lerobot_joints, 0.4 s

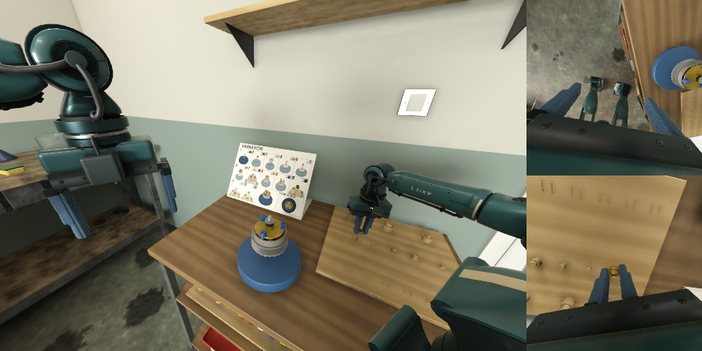R joints 101 95 -105 93 -91 85 -146, 345 -567 90, 2 1 -100, 59 81 2, 18. L joints 123 17 -93 86 -59 98 -109, 416 24 332, 0 0 -100, 0 -100 0, 110. Torso joints 309. Base. Head -30 25. Camera 109 -46 510, 79 -45 -42, -50 -87 0
{"right_j1.pos": 100.8, "right_j2.pos": 95.0, "right_j3.pos": -104.5, "right_j4.pos": 93.1, "right_j5.pos": -90.6, "right_j6.pos": 85.5, "right_j7.pos": -145.7, "right_grip.pos": 16, "left_j1.pos": 123.0, "left_j2.pos": 16.5, "left_j3.pos": -93.2, "left_j4.pos": 86.5, "left_j5.pos": -58.7, "left_j6.pos": 98.0, "left_j7.pos": -108.7, "left_grip.pos": 100, "t1.pos": 309.4, "forward.pos": 0.0, "left.pos": 0.0, "turn_left.pos": 0.0, "pan.pos": -30.0, "tilt.pos": 24.9}

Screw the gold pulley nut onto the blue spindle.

{"right_j1.pos": 101.3, "right_j2.pos": 86.4, "right_j3.pos": -99.5, "right_j4.pos": 100.9, "right_j5.pos": -88.0, "right_j6.pos": 90.7, "right_j7.pos": -143.3, "right_grip.pos": 8, "left_j1.pos": 122.9, "left_j2.pos": 16.5, "left_j3.pos": -93.2, "left_j4.pos": 86.5, "left_j5.pos": -58.8, "left_j6.pos": 98.0, "left_j7.pos": -108.7, "left_grip.pos": 100, "t1.pos": 309.4, "forward.pos": 0.0, "left.pos": -0.2, "turn_left.pos": 0.0, "pan.pos": -30.0, "tilt.pos": 24.9}
